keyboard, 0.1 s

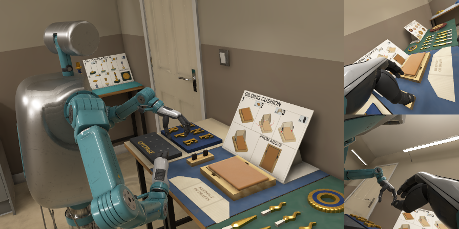R -99 573 1147, 10 20 98, 22 -96 17, 17, tips 15 31 124, 21 63 125, 4 63 125. L -38 555 1347, 15 96 -24, -95 21 23, 60, tips 15 -9 125, 21 -84 125, 4 -85 125. Base. Camera 1519, -4 32 95, 99 11 0

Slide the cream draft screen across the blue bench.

R> a6 f17 s11 i3 e5 l3 L> d9 f12 s21 i6 e5 l2
